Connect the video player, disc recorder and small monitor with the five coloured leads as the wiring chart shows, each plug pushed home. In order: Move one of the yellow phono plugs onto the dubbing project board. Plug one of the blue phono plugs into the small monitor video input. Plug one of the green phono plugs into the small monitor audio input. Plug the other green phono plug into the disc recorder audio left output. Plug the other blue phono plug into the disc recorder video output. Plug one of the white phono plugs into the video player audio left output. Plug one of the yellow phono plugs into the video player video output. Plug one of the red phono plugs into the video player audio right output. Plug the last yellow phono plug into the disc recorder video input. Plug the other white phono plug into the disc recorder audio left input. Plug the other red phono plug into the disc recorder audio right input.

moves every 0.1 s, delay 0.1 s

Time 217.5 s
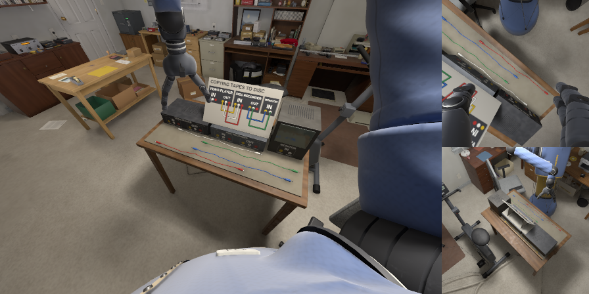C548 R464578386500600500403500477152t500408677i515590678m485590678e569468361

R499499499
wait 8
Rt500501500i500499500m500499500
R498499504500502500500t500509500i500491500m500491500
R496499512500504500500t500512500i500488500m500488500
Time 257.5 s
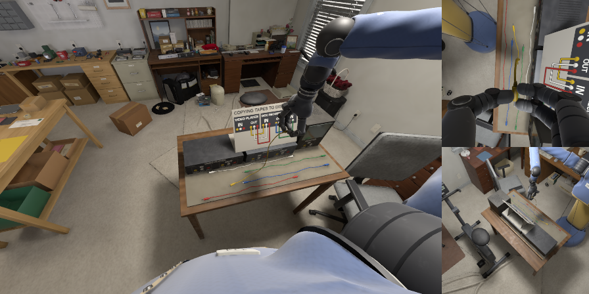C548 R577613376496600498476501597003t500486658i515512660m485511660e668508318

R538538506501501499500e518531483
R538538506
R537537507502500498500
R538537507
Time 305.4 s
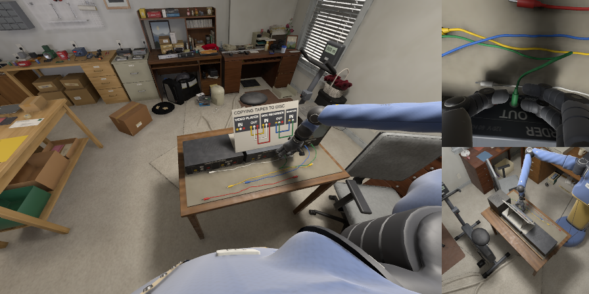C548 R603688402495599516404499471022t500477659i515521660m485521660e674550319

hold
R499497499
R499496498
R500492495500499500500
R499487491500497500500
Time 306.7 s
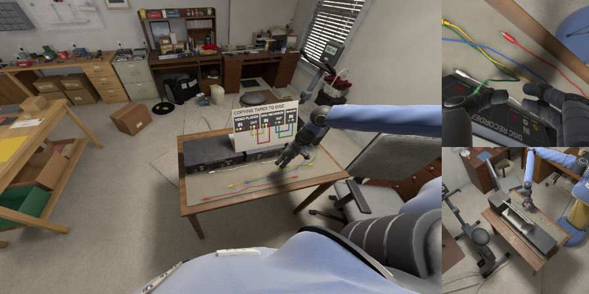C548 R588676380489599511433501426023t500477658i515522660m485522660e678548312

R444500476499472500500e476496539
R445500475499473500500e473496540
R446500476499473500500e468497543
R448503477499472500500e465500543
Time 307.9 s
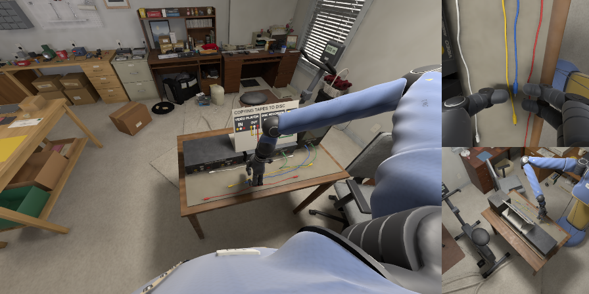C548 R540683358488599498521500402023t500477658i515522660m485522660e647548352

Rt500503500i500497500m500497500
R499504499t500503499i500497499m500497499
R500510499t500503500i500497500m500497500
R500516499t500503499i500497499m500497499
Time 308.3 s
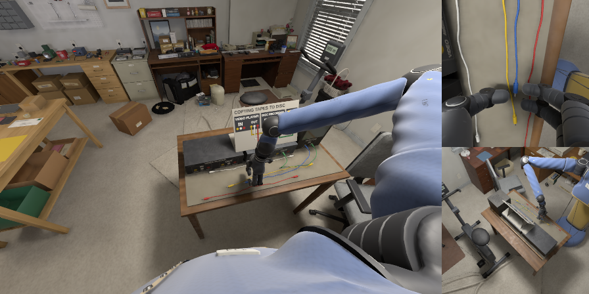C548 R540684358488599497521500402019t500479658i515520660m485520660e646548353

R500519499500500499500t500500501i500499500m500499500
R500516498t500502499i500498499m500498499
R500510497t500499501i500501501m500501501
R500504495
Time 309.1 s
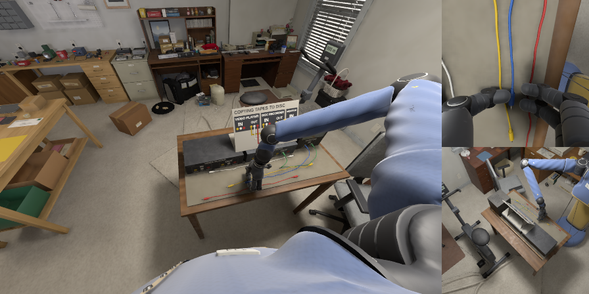C548 R541693356488599497521500402016t500480659i515519660m485519660e645554354

R499502500
R499503500
R499503499
hold
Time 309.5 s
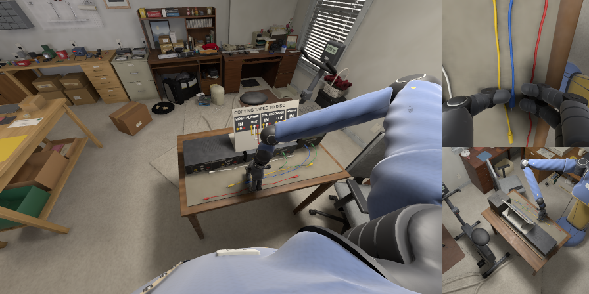C548 R541695356489599497521500402016t500480659i515519660m485519660e644555354

hold
hold
R499498501i500495500m500495500
R498497502
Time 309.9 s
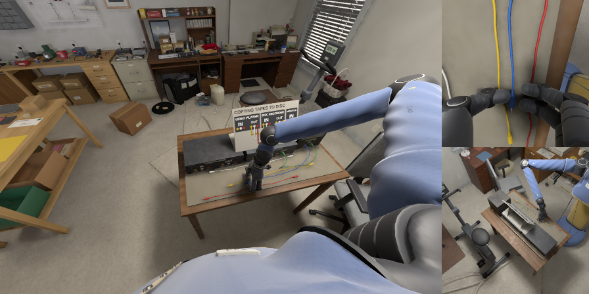C548 R541695356489599497521500402017t500480659i515519660m485519660e644555354

R498497502i500495500m500495500
R499497501i500495500m500495500
R499498500i500495500m500495500
R499499500i500495500m500495500
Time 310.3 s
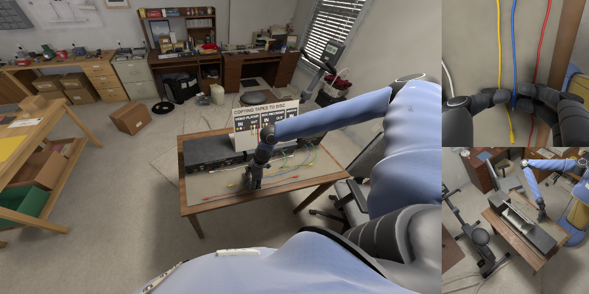C548 R541694357489599497521500402011t500480659i515513660m485513660e644555354

Ri500495500m500494500
Ri500495500m500494500
Ri500495500m500494500
Rt500503500i500499500m500499499
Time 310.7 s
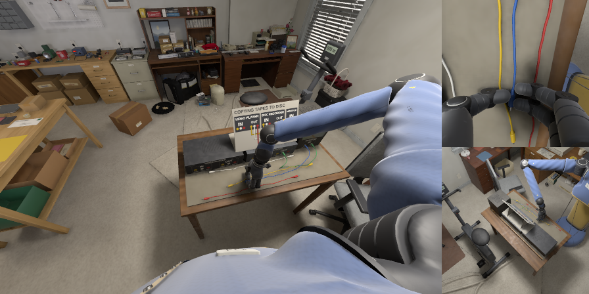C548 R540694357488599497521500402005t500480659i515507660m485507661e644555354

R499499499500501500500t500506499i500499499m500497498
Rt500507498i500498499m500496497e501499499
R499499499500500500500
R499499499
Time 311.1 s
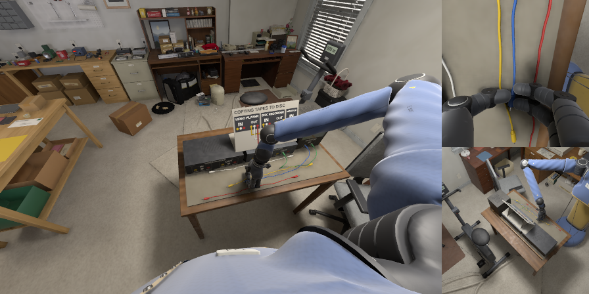C548 R540695357488599497520500402003t500481660i515506660m485507662e644555354

Rt500506497
Rm500494497
hold
R499498499t500507496i500496497m500493496
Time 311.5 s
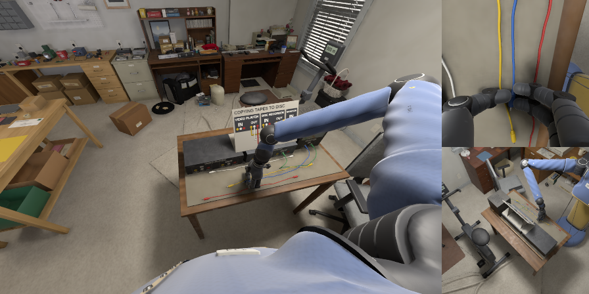C548 R540695357488599497521500402002t500481660i515505660m485507662e644555354

R499496499t500512493i500492495m500489493
R499494499t500518489i500488492m500484490
R500490498500502500500i500488492
R501484498501506500500t500518489m500483489
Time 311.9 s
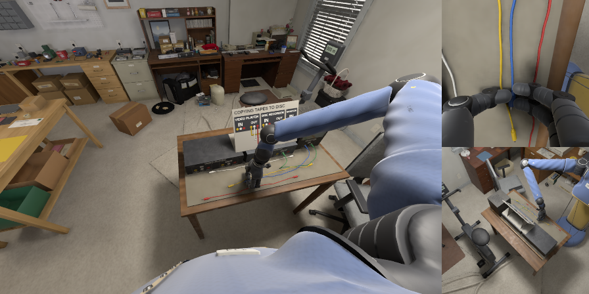C548 R540694357488599497520500402001t500482659i515504660m485508662e644554354

R505477498502512500500t500515492i500492495m500485492
R512471498502518500500t500514492i500493495m500486492e522486481
R524467498502523500500t500509495i500494498m500492495e532485469
R536468498503526500500t500510494i500493497m500492495e542488457
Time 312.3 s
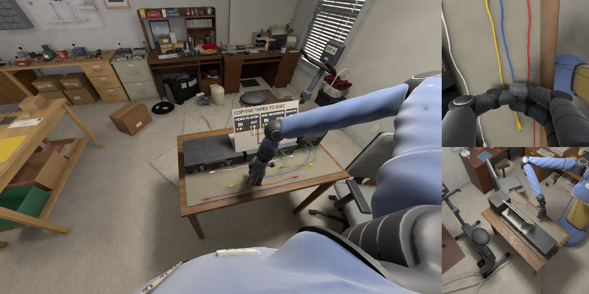C548 R543685357488599502503502400000t500490656i515499656m485500658e650550349

R543475502503527499500t500512493i500492496m500491494
R546484510503527499500t500508496i500499499m500498497
R548497519503526498500t500507497m500499497
R549508525503526498500t500506497i500499499m500499497e523503467
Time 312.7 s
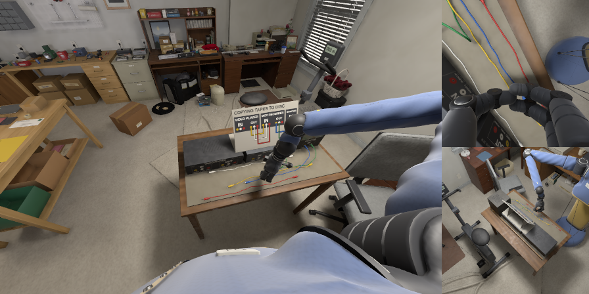C548 R562674360490599511463506408000t500491656i515499657m485500658e667547330

R548513528503526497500
R546514530503527497500t500503498i500499500m500498499
R539514530503527497500t500499500i500502501m500501500
R530514530503526497500t500496502i500505503m500503502
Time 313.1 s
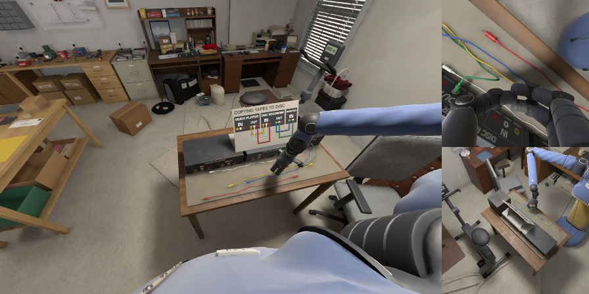C548 R583679372498599517429511431000t500491656i515501657m485502658e675548318

R521514530502526496500t500496501m500503501
R512512527502523496500e486510522
R506508520502518497500t500505497i500492497m500492497e490509517
R504505512502511498500t500511493i500487494m500487494e493502512
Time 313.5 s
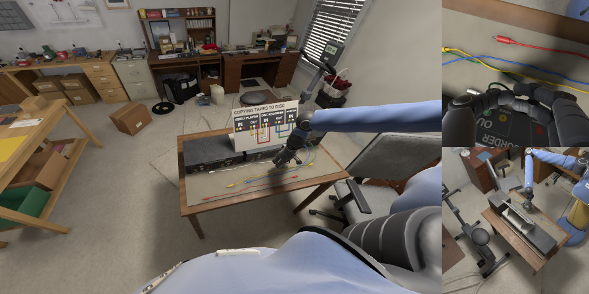C548 R594685386509598518408515463000t500488657i515506659m485505659e671551324

R501501505501505499500t500513492i500486493m500487493e497501506
Rt500511493m500489494
Rt500511494
hold
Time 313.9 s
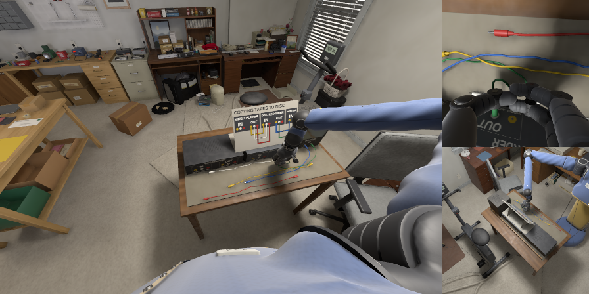C548 R595687389512598518405517473000t500491655i515500658m485500658e669551327

R499498499t500510494i500491495m500491495
R500493498t500504497i500499498m500499498
R499486496500499500500t500493501i500512501m500511501
R496477493500495500500t500487503i500515501m500521502
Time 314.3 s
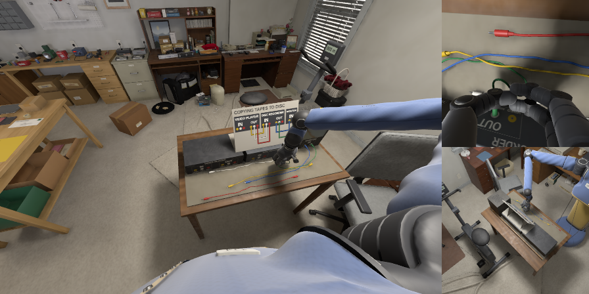C548 R595686389512598518405517473000t500491656i515500658m485500658e669551327

R492472489500489501500t500487503
R483475483499481502500i500513502m500512501
R473483478498475502500e505495491
R464492478497472502500
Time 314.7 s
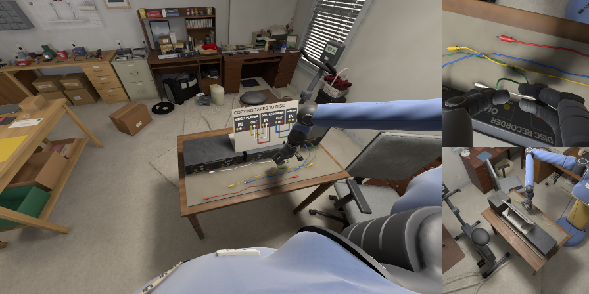C548 R591676384508598519411515457017t500478658i515516659m485520660e673549321

R458499478497471502500i500502500
R456502478497471503500
R455502477497471503500
R455502477496471502500e484500523
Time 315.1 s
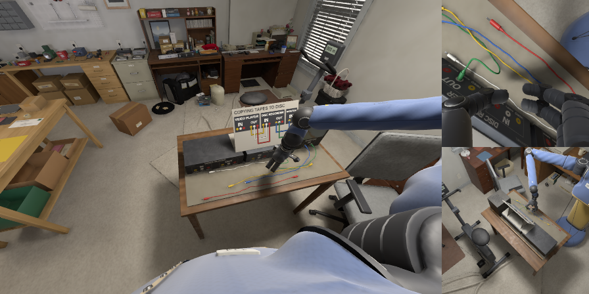C548 R574675375497599516438511422022t500477658i515521660m485521660e670549325

R455503478496471501500e480500528
R455504478496471501500e477503529
R458507479496471501500e476504529
R465511482496471501500e476505527
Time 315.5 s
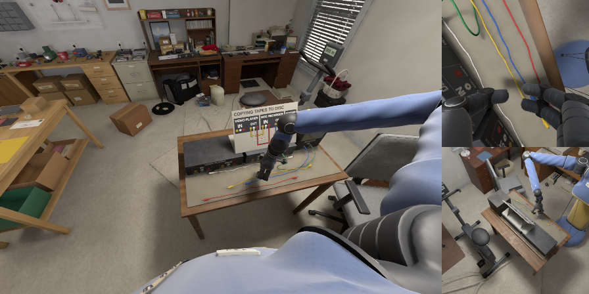C548 R554679365490599508478506403022t500477658i515521660m485521660e660552339

R472513486497474501500e477506522
R481512490498481501500e485507514
R488507494498488500500
R495504496499495500500
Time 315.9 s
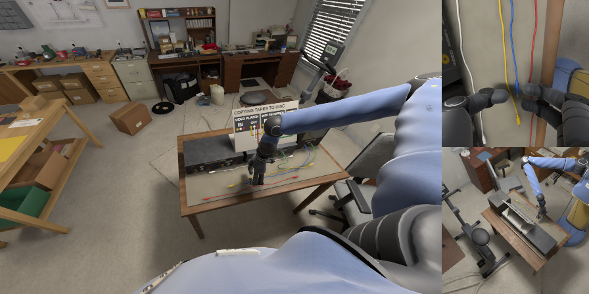C548 R542683358489599499517501401022t500477658i515521660m485521660e649552350

hold
hold
hold
hold
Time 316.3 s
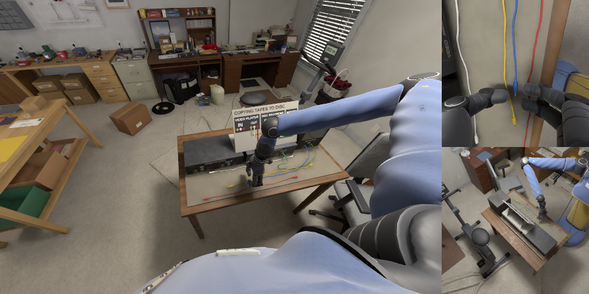C548 R540685358489599498521500402022t500477658i515521660m485521660e647553352

R500504499500499500500t500501500
R501510499500498500500t500503499i500498499m500498499
R502515499500498500500t500502500i500498500m500498500
R502518499500498500500t500502499i500498499m500498499
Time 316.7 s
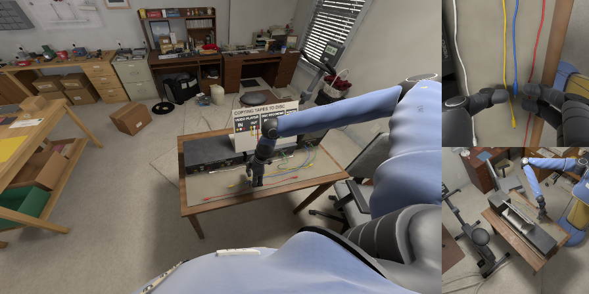C548 R541687358489599497523500403020t500478658i515521660m485521660e647554352

R501516499500498500500t500504498i500496498m500496498
R500513499t500501500i500499500m500499500
R499509498t500502500i500498500m500498500
R499506498t500498502i500501502m500502502
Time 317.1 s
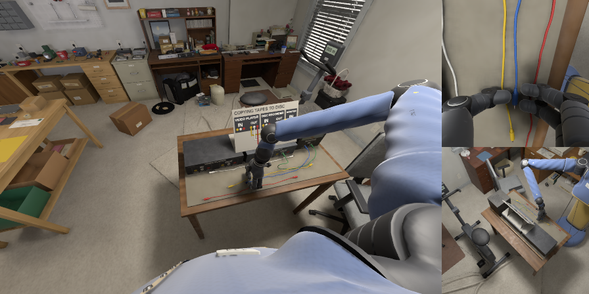C548 R541695358489599497525499403014t500481657i515518659m485518658e646558352

Ri500501501
hold
Rt500498501i500502501
Rt500497501
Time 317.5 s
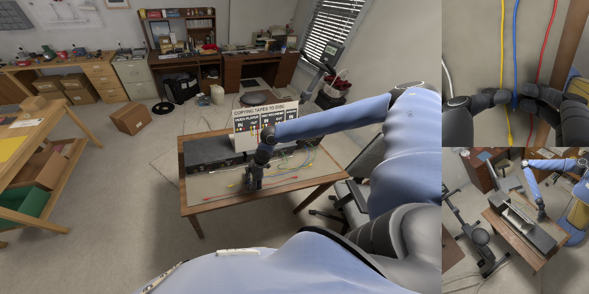C548 R541696358489599497525500403015t500481658i515518659m485519660e646559352

Ri500503501
Ri500503502
hold
Ri500503502
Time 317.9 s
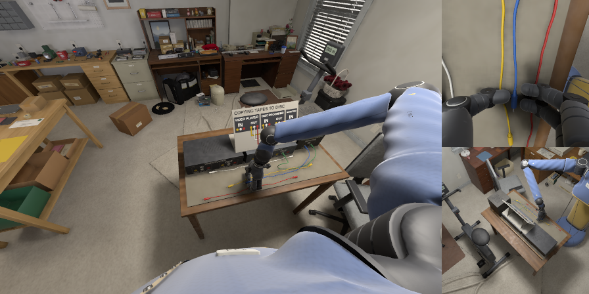C548 R541696358489599497525500403017t500480658i515518659m485519660e646559352

Rt500500501i500501502m500498500
R499499500t500505501i500497501m500495500
R498497500i500496501m500495500
Rt500505500i500495500m500495500
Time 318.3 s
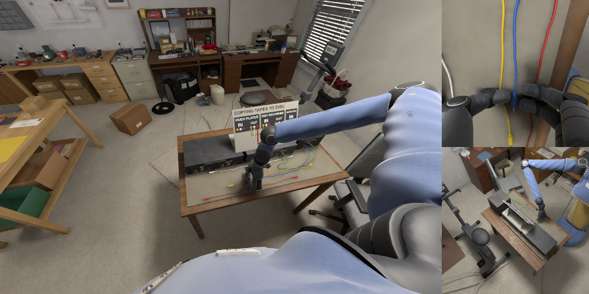C548 R541696358489599497525500403015t500480659i515518660m485518660e646559352

R499498500t500504500i500495500m500495500
Rt500504500i500495500m500495500
Rt500504500i500495500m500499500
Rt500498499i500495500
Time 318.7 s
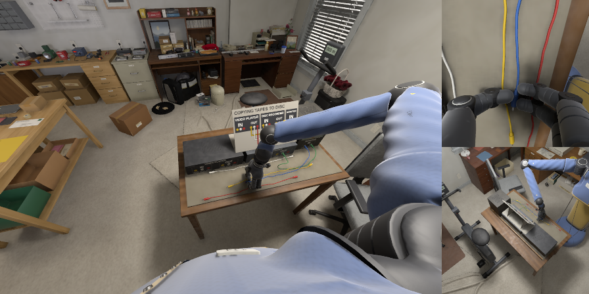C548 R541696358489599497525500403004t500486659i515512660m485512661e646559352

Rt500498499i500494499
Rt500502499i500499499m500498499
Rt500505498i500499498m500497498
R499499499m500496498
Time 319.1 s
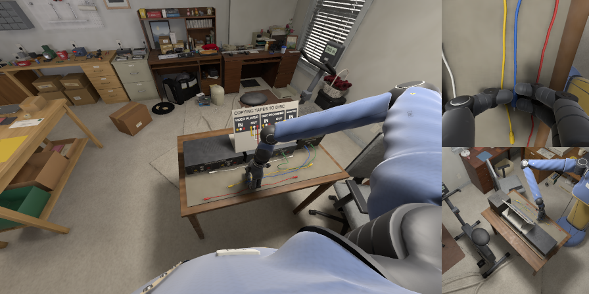C548 R541696358489599497525500403003t500484659i515508661m485512661e646559352

Rt500504498
hold
hold
hold
R499497499
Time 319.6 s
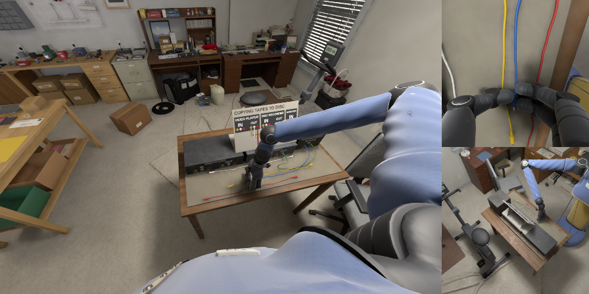C548 R541696358489599497525500403003t500486659i515509660m485513661e646559352

R499495499t500507497i500496498m500494497
R499490499501502500500
R500485499501505500500t500507496i500495497m500493496
R504478498501512500500t500508496m500492496
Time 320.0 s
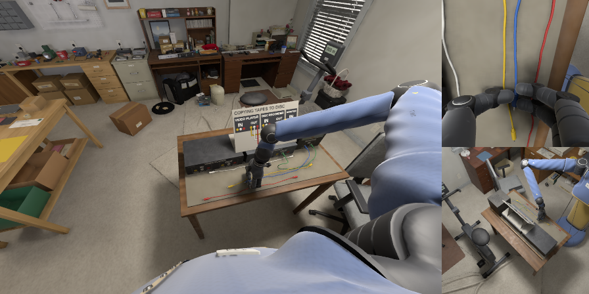C548 R541693358488599498523501403002t500486659i515510660m485513661e647558352

R510471497502519500500i500494497
R523467497503524500500t500509495e531485470
R534467498503526499500i500493496m500491495e538484463
R542473502503527499500e538488456
